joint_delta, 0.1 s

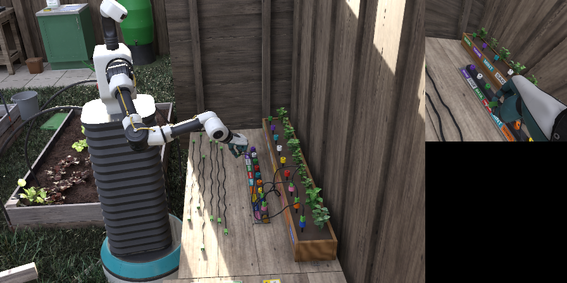R joints 7 58 96 77 -58 -14, 481 -443 129, 8 17 -98, 94 31 13, 0, tips 9 36 124, 17 56 125, 7 46 63, -10 42 56, -22 42 51. Torso joints 420. Base. Camera 118 -2049 1066, 14 87 -47, 98 -19 -6

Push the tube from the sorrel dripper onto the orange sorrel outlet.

R516494499447491434500t509527489i504475488m500500500r500500500l501500500 B500500500
